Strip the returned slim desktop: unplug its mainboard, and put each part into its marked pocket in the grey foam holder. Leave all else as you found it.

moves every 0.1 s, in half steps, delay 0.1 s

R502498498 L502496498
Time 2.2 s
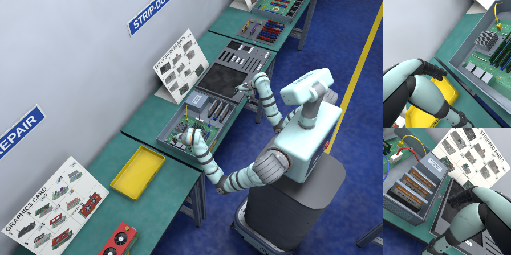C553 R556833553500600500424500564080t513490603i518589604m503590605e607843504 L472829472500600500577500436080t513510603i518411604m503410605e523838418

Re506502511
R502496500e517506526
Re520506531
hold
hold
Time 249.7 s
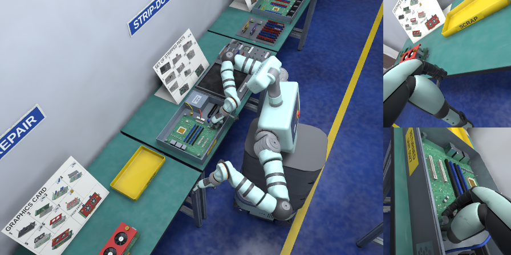C553 R518868526501600499401501486010t513523604i513556606m506536562e540803602 L498847417500600500598500518080t513510603i518411604m503410605e581821380

R502496502502562502500i500494500
R502496502502542502500t500504500i501494500
R502496502502524500500t500504500i500498499
R504496503502512500500i500499499
Rt500501500i500495499
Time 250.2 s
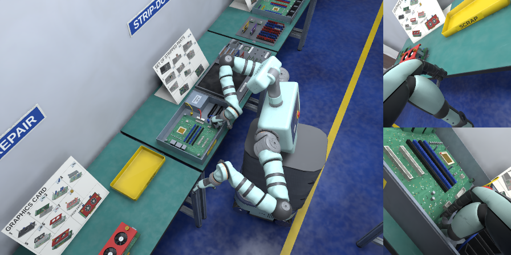C553 R518868526500600499407500537003t513528604i513550606m506536562e536793586 L498847417500600500598500518080t513510603i518411604m503410605e581821380

Rt500504499i501490498m500500499
Rt500508497i502486496m500500497
R502498500500496500500t500509497i502486495
R504496501500484500500t500509497m500500497
R504496501500466500500m500500497
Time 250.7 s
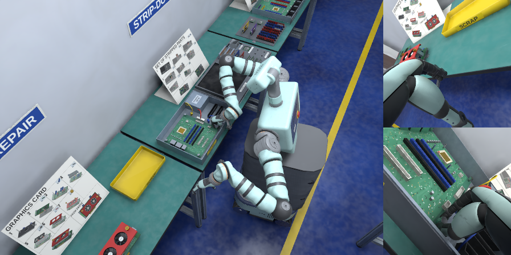C553 R518868527500600500407500538001t513528604i513549606m506537560e536793585 L498847417500600500598500518080t513510603i518411604m503410605e581821380

R504498499500436500500
R504498501500410498500m500500497
R504498503498400500500
R506498501498398500500
R506498501500396500500t501509497m500500498
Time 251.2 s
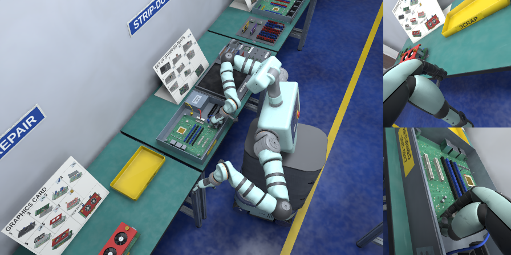C553 R518868526501600500403501475001t512529604i513549606m506537556e541806605 L498847417500600500598500518080t513510603i518411604m503410605e581821380

R504498503498394500500
R504498503498396500500
R504498503498398500500t502508497m500501499e506518509
R502498502498398500500
R502498502498398498500
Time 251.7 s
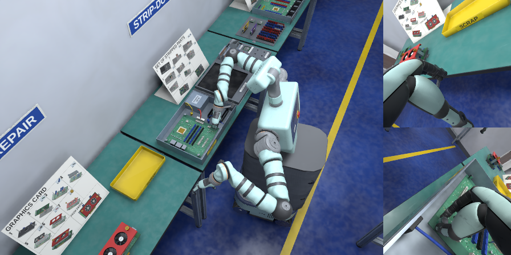C553 R518868526500600502468502405001t512529604i513550606m506537554e548811616 L499847417500600500598500518080t513510603i518411604m503410605e581821380

R502498500498396498500
R504498501498396498500
R504498503498398500500
R502496500500402500500
R502496500502426500500
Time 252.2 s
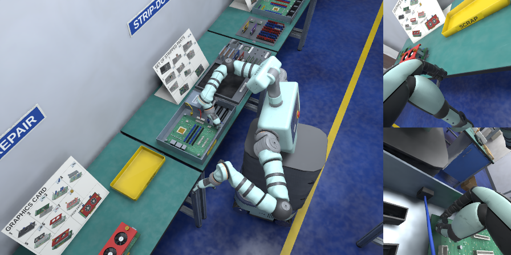C553 R518868526500600499561499421002t512528604i513549606m506538553e540820605 L498847417500600500598500518080t513510603i518411604m503410605e581821380

R502498500502456500500t501507498i502491497
R502498502502492500500t500503499i501497499
R504498503502526500500t499500500i500501500
R504498503500562502500t499499500i499502500
R502498502500586502500t500498500i499502500e530498565
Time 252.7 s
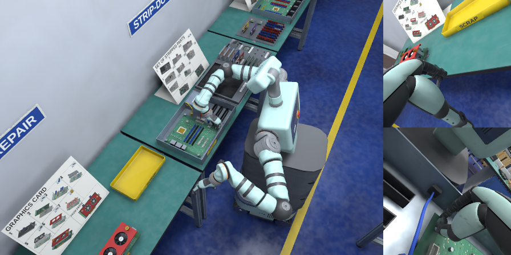C553 R518868526501600500580500441004t513527604i514549606m506538553e537820598 L498847417500600500598500518080t513510603i518411604m503410605e581821380

R502498502500596500500t500498500i499502500
R502496502500598500500t500496500i499506500m500500501
R502496500498598502500i500507499m500501503
R504496501498598502500t500498500i500505499m500499505
R504496501498598502500i500501500m500499503
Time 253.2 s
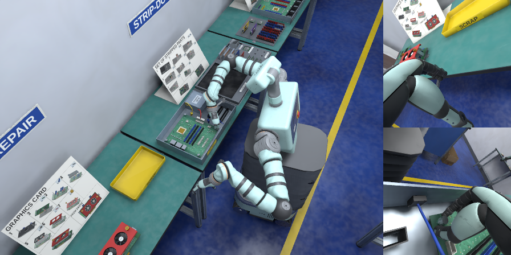C553 R518868527500600501506501400010t512523604i512555606m506538554e546815614 L499847417500600500598500518080t513510603i518411604m503410605e581821380

R504496501498598502500m500498504
R504496501498598502500m499500504
R502496498498598502500m499500504
R502496498500598502500
R502494498500598502500
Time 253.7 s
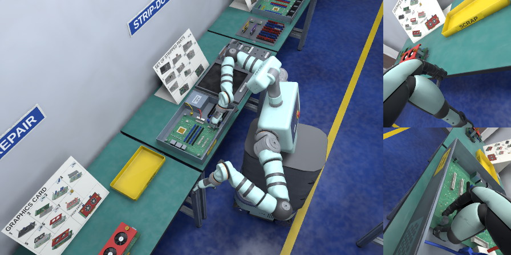C553 R518868527501600500423501436011t512523604i513557606m505537561e546807613 L499847417500600500598500518080t513510603i518411604m503410605e581821380

R502494498500598502500m500500501
R502496500502596502500t500502501i500496500
R502496500504580503500t500504501i500493500
R502496500502562502500
R504496503502542502500t501506500i501493500
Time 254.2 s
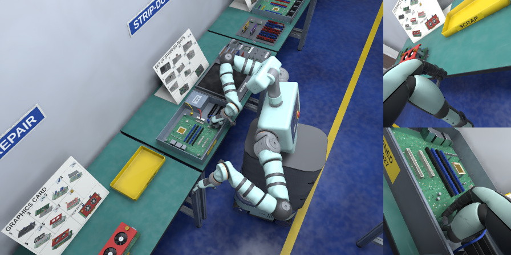C553 R518868526501600500401501517008t512524605i513554606m505536562e537796592 L498847417500600500598500518080t513510603i518411604m503410605e581821380

R504496503502524500500t501506500i501494500
R502496500500512500500t500506499i500498499
Rt500504499i501494498
Rt501507497i502490496m500500499
Rt501511496i502485495m500500497
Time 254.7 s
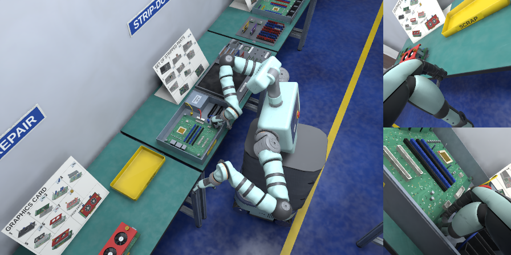C553 R518868526500600500408500539002t512529605i513551606m505537562e536791584 L498847417500600500598500518080t513510603i518411604m503410605e581821380

R504496501500496500500
R504496501500484500500t501508498i501490497m500500497
R504496503500466500500t501507498m500500497
R505496503500438500500t502508498
R504496501500412500500t501509497i502488496m500500497
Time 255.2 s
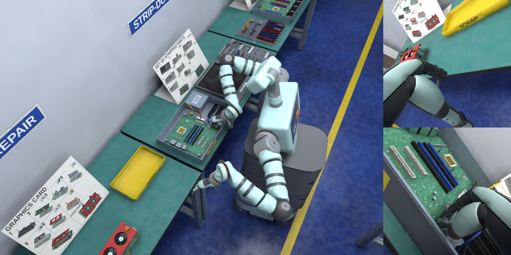C553 R518868526500600500403500526002t513529605i513549606m505537559e537794589 L498847417500600500598500518080t513510603i518411604m503410605e581821380

R504496501500398500500t500510497i502487496
R504498503498396500500t501511496i503486495m500500498
R504498503498396500500m500500498
R505498503498396500500m500500498
R504498503498398500500m500500498
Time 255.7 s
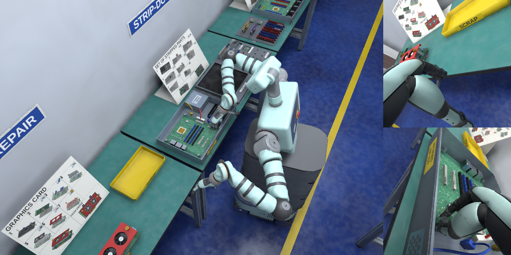C553 R518868527501600501421501439001t513530604i514550606m505537555e545808613 L499846417500600500598500518080t513510603i518411604m503410605e581821380

R502496500498402500500
R502496500498400500500
R502498502498398500500
R502498500498398500500
R504496501498396498500
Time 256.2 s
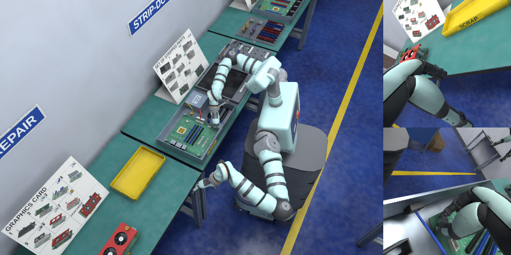C553 R518868527500600501504501400001t512530604i515550606m505537553e546813614 L499847417500600500598500518080t513510603i518411604m503410605e581821380

R504496501500396498500
R502496500500400500500t504511497m500501499
R504496501500424500500
R504496501502452500500t503509497i500489496
R504498501502488502500t500504499i500496499
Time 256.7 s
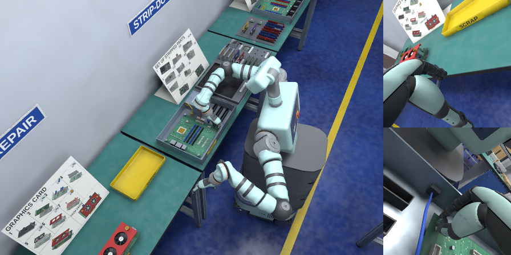C553 R518868526501600499581499442002t513529605i515549606m505538553e537819598 L498847417500600500598500518080t513510603i518411604m503410605e581821380

R504498503502524502500t499500499i500501500m500499501
R502496502502558500500t499500499i501502500e518498540
R502498502500584500500t500499500i501502500
R504498501500596500500t500498500i500502500
R502496500500598502500t500495500i499506500m500500501e536478562
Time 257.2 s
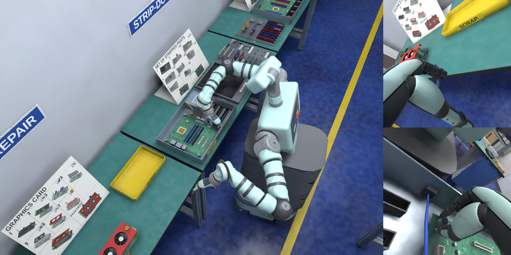C553 R518868527500600501559500420004t512527604i515551606m505537553e540819605 L498847417500600500598500518080t513510603i518411604m503410605e581821380

R502496502498600502500m500499504
R502496500498600502500t501497500i499504499m500500505
R504496501498596502500i499501499m500500505
R504496501498594502500m500500505
R504496501498594502500i499500500m500500504
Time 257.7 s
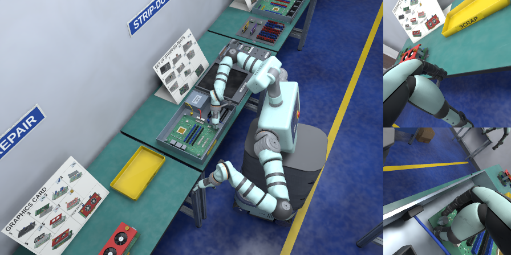C553 R518868527500600501471501404011t512522604i514556605m505537558e548807616 L499847417500600500598500518080t513510603i518411604m503410605e581821380

R502496498498596502500m500500502
R502496498500598502500m500500501
R502494498500598502500
R502494498500598502500
R502496500502598502500t500501500i500498500
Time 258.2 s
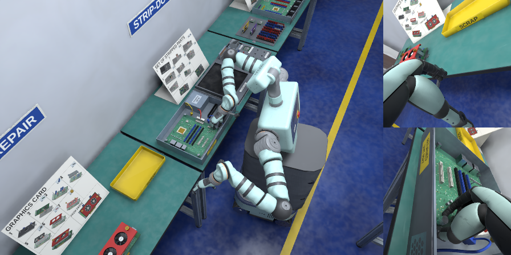C553 R518868527501600500407501465011t513522604i513557605m505536562e543803607 L498847417500600500598500518080t513510603i518411604m503410605e581821380

R502496500502584502500t500504500i500495500
R502496500502564502500
R504496503502544502500t500504500i500495500
R504496503502528500500t500504500i500495500
R502496502502514500500
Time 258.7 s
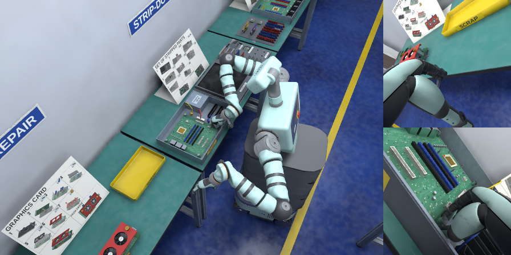C553 R518868526500600499405500532005t513526604i513552606m505536562e537791587 L498847417500600500598500518080t513510603i518411604m503410605e581821380

Rt500504500i500500499
Rt500501500i501496499
Rt500505499i501492498m500500499
Rt501509497i502488497m500500497
R504498499500488500500t501510497i502488496
